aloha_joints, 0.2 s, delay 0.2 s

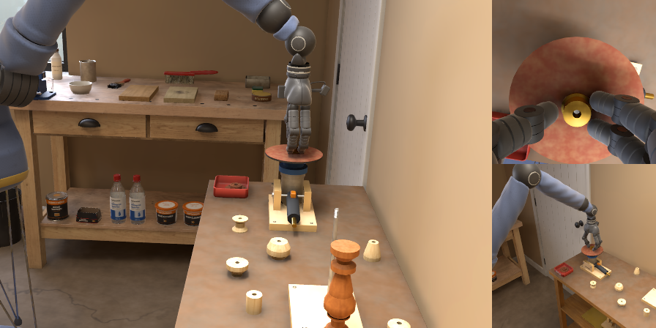R joints -15 148 -46 95 -15 49 -110, 489 -889 1053, 0 0 -100, -71 -70 0, 30, tips 0 -27 176, 15 25 178, -15 25 178. Torso joints 578. Base. Camera -795 -1697 1504, 76 57 -32, 61 -79 4
[-0.261, 2.578, -0.806, 1.665, -0.267, 0.857, -1.922, 0.20, 0.000, -0.027, 0.176, 0.015, 0.025, 0.178, -0.015, 0.025, 0.178, 0.578, 0.000, 0.000, 0.000]

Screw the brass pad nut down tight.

[-0.262, 2.580, -0.811, 1.666, -0.258, 0.859, -2.689, 0.20, 0.000, -0.026, 0.176, 0.015, 0.025, 0.178, -0.015, 0.025, 0.178, 0.578, 0.000, 0.000, 0.000]
